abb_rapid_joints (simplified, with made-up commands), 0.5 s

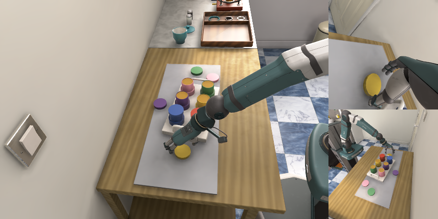R joints -20 19 107 14 -22, 597 198 51, 14 -19 -97, 79 61 0, 78, tips 15 0 124, 21 93 126, 4 94 125. Torso joints 489. Base. Camera 400 683 806, 32 -62 -72, -92 -37 -10
MoveAbsJ [-20.1,19.5,107.4,14.1,-22.3], v10, fine, tool0;
g_MoveTo 78.1;
Set_thumb [15.1,0.3,124.4];
Set_index [21.2,93.2,125.6];
Set_middle [3.7,93.6,125.4];
Set_torso [489.3];
Set_base [0.0,0.0,0.0];

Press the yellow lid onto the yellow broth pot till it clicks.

MoveAbsJ [-20.2,20.9,108.5,11.4,-22.2], v30, fine, tool0;
g_MoveTo 77.9;
Set_thumb [15.2,-0.4,124.4];
Set_index [21.1,93.0,125.6];
Set_middle [3.7,93.4,125.3];
Set_base [-0.1,0.0,0.0];
